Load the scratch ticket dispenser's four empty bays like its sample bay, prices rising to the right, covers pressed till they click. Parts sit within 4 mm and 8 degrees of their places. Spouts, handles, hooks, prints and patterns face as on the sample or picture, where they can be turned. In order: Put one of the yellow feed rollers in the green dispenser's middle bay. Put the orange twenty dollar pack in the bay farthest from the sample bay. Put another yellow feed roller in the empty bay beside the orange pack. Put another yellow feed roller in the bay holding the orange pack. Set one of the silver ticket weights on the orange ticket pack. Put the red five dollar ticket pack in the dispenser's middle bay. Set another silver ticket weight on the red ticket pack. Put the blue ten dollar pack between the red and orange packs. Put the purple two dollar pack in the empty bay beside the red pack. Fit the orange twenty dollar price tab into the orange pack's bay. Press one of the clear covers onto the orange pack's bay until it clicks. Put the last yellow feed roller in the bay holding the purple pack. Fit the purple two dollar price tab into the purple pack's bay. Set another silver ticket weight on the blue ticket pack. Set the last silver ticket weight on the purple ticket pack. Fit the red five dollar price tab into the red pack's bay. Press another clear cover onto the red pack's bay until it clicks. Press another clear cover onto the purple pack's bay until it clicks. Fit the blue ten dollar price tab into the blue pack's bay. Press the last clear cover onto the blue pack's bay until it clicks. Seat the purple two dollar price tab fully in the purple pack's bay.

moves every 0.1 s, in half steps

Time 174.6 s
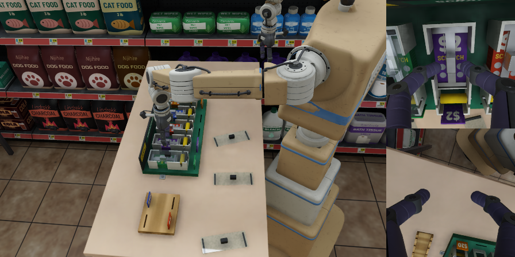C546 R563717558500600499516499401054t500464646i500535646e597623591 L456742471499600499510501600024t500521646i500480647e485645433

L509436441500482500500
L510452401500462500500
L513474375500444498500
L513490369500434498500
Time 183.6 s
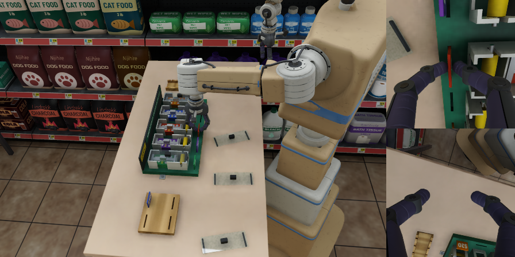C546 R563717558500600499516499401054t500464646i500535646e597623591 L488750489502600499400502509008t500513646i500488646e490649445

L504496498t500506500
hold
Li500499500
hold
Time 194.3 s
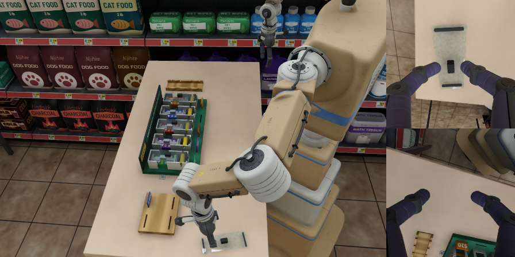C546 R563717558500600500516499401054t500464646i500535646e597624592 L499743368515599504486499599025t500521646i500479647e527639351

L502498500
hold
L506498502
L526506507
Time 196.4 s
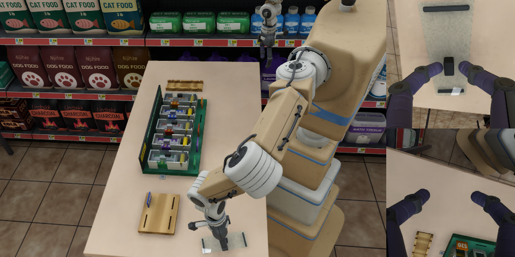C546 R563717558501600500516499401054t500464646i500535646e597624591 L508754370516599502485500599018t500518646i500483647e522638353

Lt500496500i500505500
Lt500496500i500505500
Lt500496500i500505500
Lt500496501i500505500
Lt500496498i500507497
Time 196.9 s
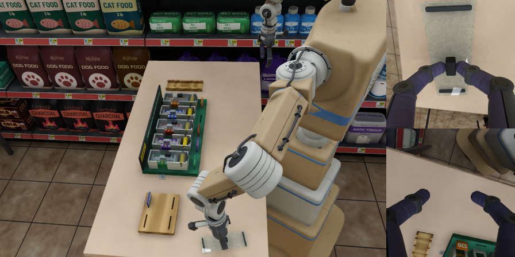C546 R563717558500600500516499401054t500464646i500535646e597624591 L508754370516599502485500599010t500514647i500487647e522638353

Lt500487493i500521489
Lt500478487i500533479
L502484502t500475486i500535477
L502460504i500535478e517486489
L493440524500502500500e516484491
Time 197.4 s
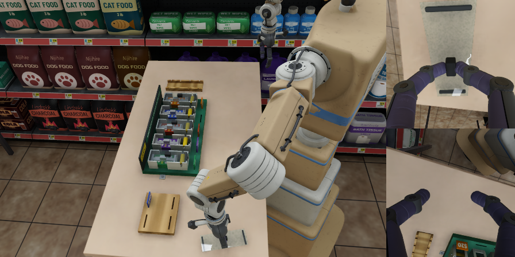C546 R563717558501600500516499401054t500464646i500535646e597623591 L508751371515599502485500599007t500512645i500489646e524637352

L475430561500504500500
L457438597500506500500
L448456615500506500500
L445468623500508500500
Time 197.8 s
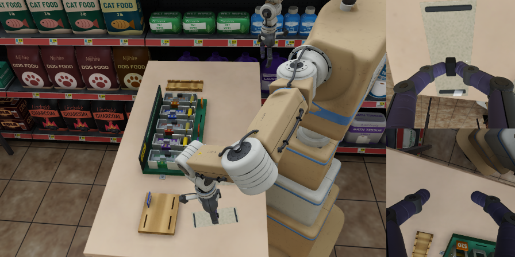C546 R563717558501600500516499401054t500464646i500535646e597623591 L500739388515599501489500599007t500512645i500489646e518637356

L447472625500510500500
L447470625500510500500
L447470623500510500500
L447472625500510500500
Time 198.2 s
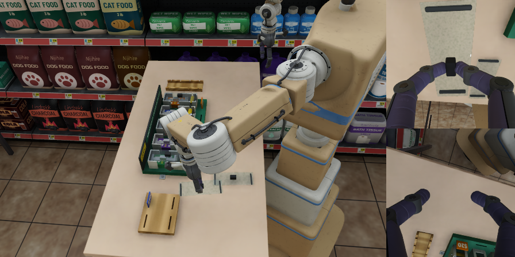C546 R563717558501600500516500401054t500464646i500535646e597623591 L488734413515599500496501600007t500512645i500489646e500639372

L447474625500510500500
L447476623500510500500e437488622
L445480625502510500500e444474633
L443486625500510502500e460476643
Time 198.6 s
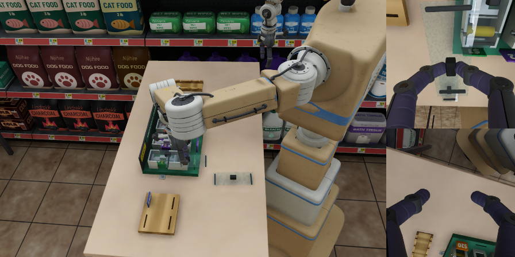C546 R563717558501600500516500401054t500464646i500535646e597624591 L478731436516599499502501600007t500512645i500489646e486637397

L447492623500510502500
L449500621500508502500
L450508615502506502500
L461522592502504502500
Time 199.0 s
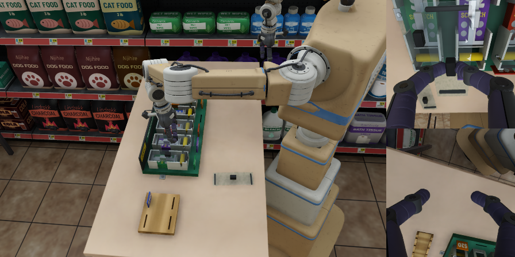C546 R563717558500600500516500401054t500464646i500535646e597623591 L465731463516599498508501600007t500512645i500489646e483637426

L477534555
L491532521
hold
hold
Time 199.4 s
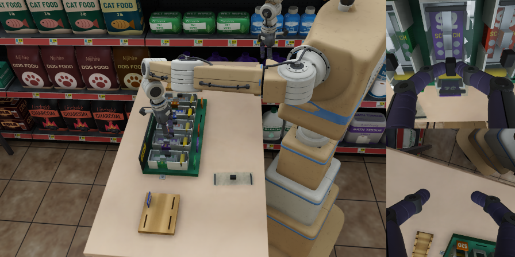C546 R563717558500600500516499401054t500464646i500535646e597623591 L461737471516599498509500600007t500512645i500489646e486642439

hold
L504498498500500502500
hold
hold
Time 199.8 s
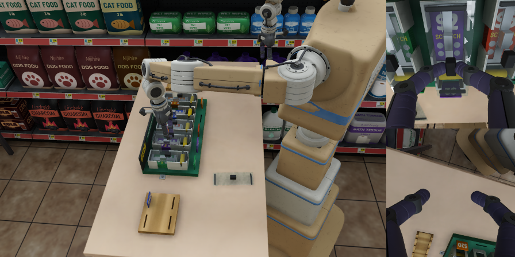C546 R563717558500600500516499401054t500464646i500535646e597623591 L461737471515599498510500600007t500512645i500489646e486642438

hold
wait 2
L506496496
L508496496
hold
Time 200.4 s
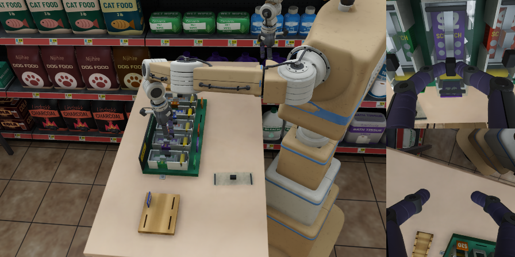C546 R563717558500600500516499401054t500464646i500535646e597623591 L462737471515599498509500600007t500512645i500489646e486642437

hold
L504496498
hold
L502498498
L500502496500502498500
L502506496
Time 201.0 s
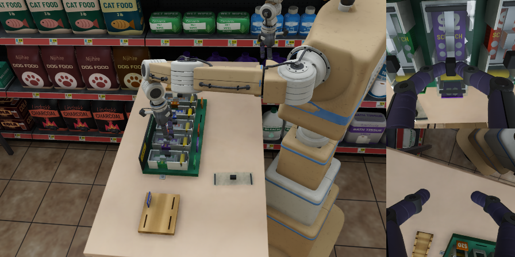C546 R563717558500600500516499401054t500464646i500535646e597623591 L461737471516599498510500599007t500512645i500489646e486642438

L504508498500500500500
L506508498
L504508498
L504508498
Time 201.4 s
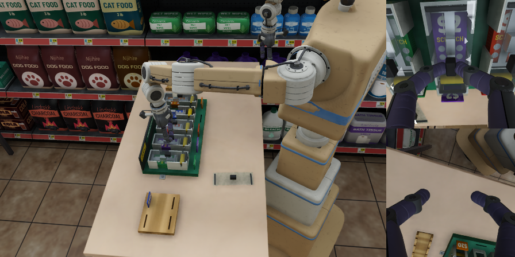C546 R563717558500600500516499401054t500464646i500535646e597623591 L461740471516599498510500600007t500512645i500489646e487644439

L504508500
L506512498
L506516498
L504520498
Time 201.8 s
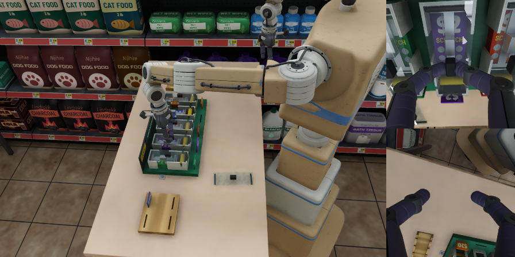C546 R563717558500600500516499401054t500464646i500535646e597623591 L461740471515599498510500600006t500512644i500489645e487645440

L504524498
L504528496
L504530496
L500500498
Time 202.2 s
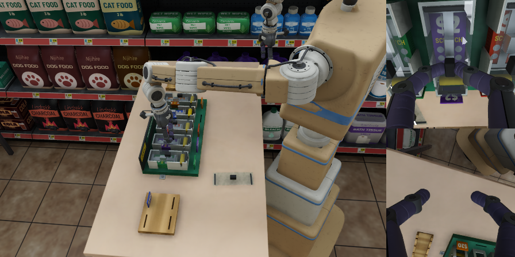C546 R564717558500600499516499401054t500464646i500535646e597624591 L461740471515599498510500600007t500511644i500488645e488645441

L502498496
hold
hold
hold
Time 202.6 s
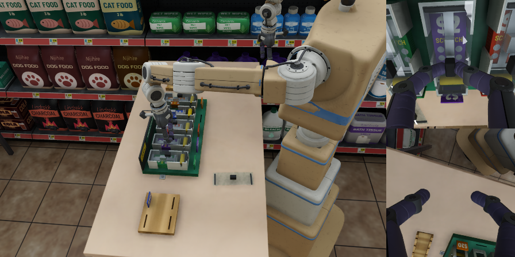C546 R563717558500600499516499401054t500464646i500535646e597624591 L461740471515599498510500599006t500511644i500488645e487645440

L502500498
L504496498
hold
hold
hold
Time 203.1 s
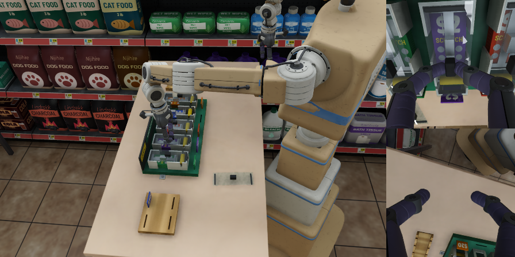C546 R563717558500600499516499401054t500464646i500535646e597623591 L461740471516599498510500599006t500512644i500488645e487644440

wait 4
Lt500479489i500532481
Lt500490496i500516493
L504500496t500501500i500500501
Lt500503500i500498500
Lt500504500i500496500
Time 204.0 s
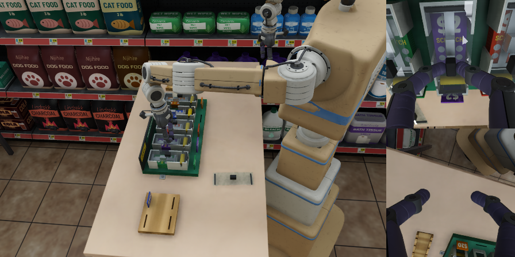C546 R563717558500600499516499401054t500464646i500535646e597623591 L461740471515599498510500600011t500514645i500487645e487644439

Lt500506500i500492500
Lt500508501i500491501
Lt500509502i500490502
Lt500509502i500491502
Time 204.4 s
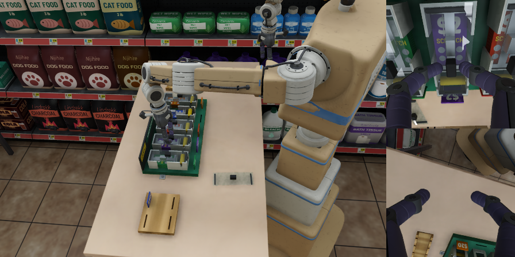C546 R563717558500600499516499401054t500464646i500535646e597623591 L461740471515599498510500600020t500519644i500482645e487644439

Lt500508502i500491502
L506498498i500493502
L506492498t500500501i500501500
L506484498t500493498i500511497
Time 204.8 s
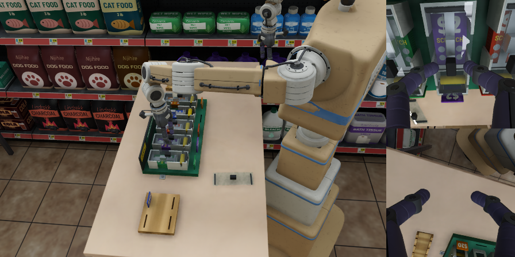C546 R563717558500600499516499401054t500464646i500535646e597623591 L461739471515599498510500600030t500524646i500478646e487644439

L503468484t500485496i500520493
L498454466498498500500t500485495i500521492
L488460431498480502500t500504502i500493503
L480478397498454504500
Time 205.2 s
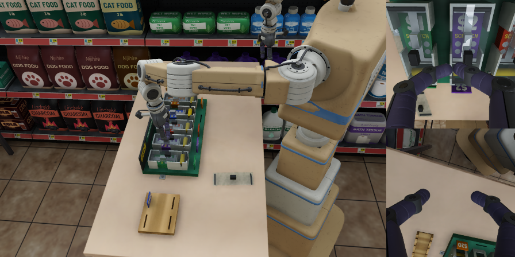C546 R563717558500600499516499401054t500464646i500535646e597623591 L459733464515599498505501600000t500511642i500495641e484639431

L475494377500428504500
L475500379500416504500
L475502383500408504500
L476502395502408504500
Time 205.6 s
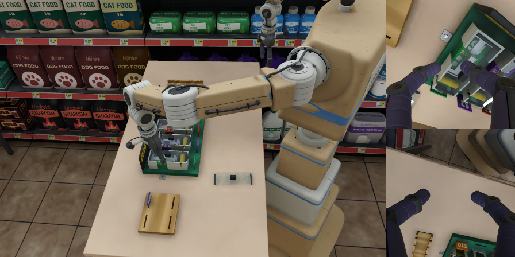C546 R563716558500600500516499401054t500464646i500535646e597623591 L452733437510599507444500583025t500521646i500480647e484639405

L476506395502408502500
L478508395504408500500
L478512391506414498500
L476512391506422496500
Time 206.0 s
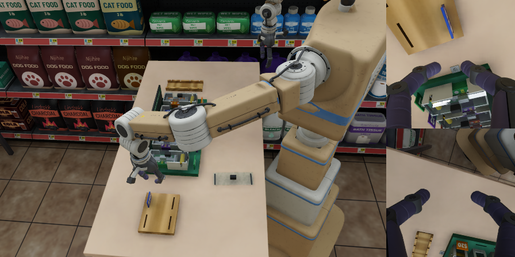C546 R563717558500600500516499401054t500464646i500535646e597624592 L447736415504599514406499533025t500521646i500479647e490642388

L481510411506442498500
L486506437504464498500
L494502466500484500500
hold
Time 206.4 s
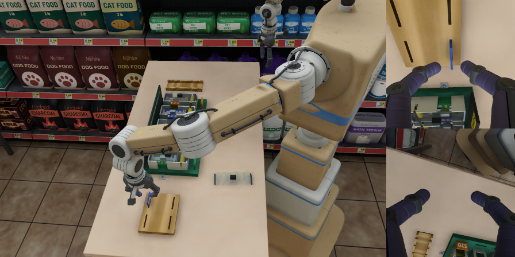C546 R563717558500600500516499401054t500464646i500535646e597624592 L443737403502598517400500509025t500521646i500479647e492644385

L504496498
hold
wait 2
L504496502
L504496506
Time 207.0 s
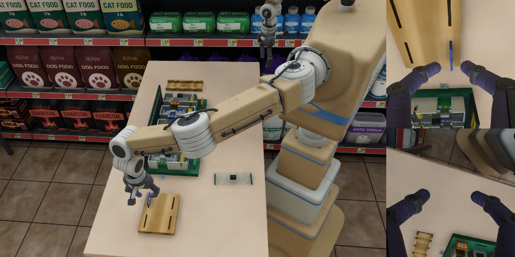C546 R563717558501600500516499401054t500464646i500535646e597624592 L444737403501599517400500510025t500521646i500479647e492644384

hold
hold
hold
L505512514t500497500i500502500
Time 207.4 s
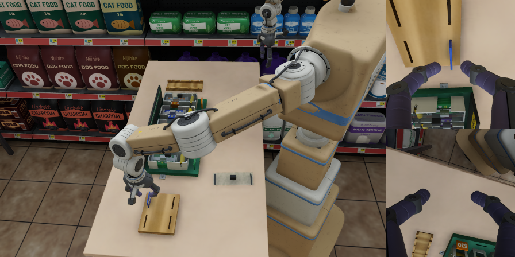C546 R563717558501600500516499401054t500464646i500535646e597624592 L444737404501599517400500510025t500521646i500479647e492644384

L505530524502500500500t500493498i500510497
L505540522t500495500i500504500
L503542514t500492497i500512496
L502538506t500501501i500498501
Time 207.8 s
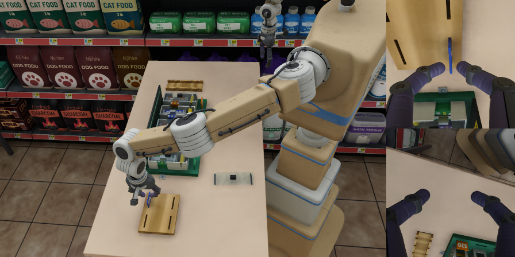C546 R563717558501600500516499401054t500464646i500535646e597624592 L444745407502598518400500510013t500515645i500486646e490648389

L504530502t500501501i500498501
L504514500
hold
L504496502
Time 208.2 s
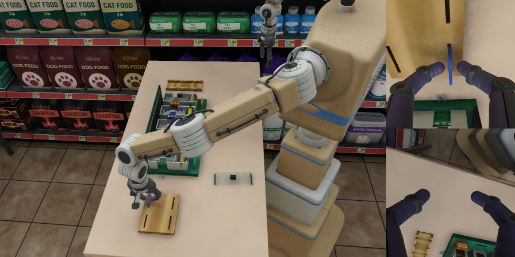C546 R563717558500600500516500401054t500464646i500535646e597624592 L444750408502598518400500510015t500516646i500484646e490651391

hold
Lt500495500i500505500
hold
Lt500495500
Lt500495500i500505500
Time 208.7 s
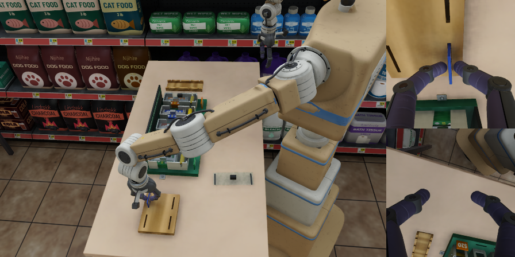C546 R563717558501600500516499401054t500464646i500535646e597624592 L444750408502598518400500510007t500512646i500488646e490651391

Lt500495500i500505500
Lt500495500i500505500
L504492500t500499499i500501499
L504472502t500494496i500510495
